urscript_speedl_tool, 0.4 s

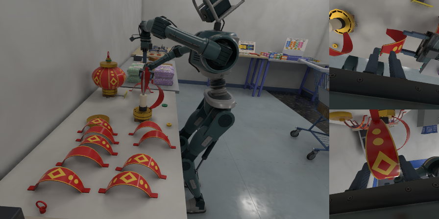R -108 379 1359, 2 9 -100, 99 11 3, 61. L -111 246 1286, 0 100 0, -1 0 100, 22. Base. Camera 1319, 3 41 91, 100 -8 0

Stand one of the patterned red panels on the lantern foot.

speedl(in_tool([-0.008, -0.009, 0.007, 0.05, -0.17, 0.21]), a=5) # right
rq_move(123) # right
speedl(in_tool([0.000, 0.000, 0.000, 0.00, 0.00, 0.00]), a=5) # left
rq_move(203) # left
set_base([0.000, 0.000, 0.000])
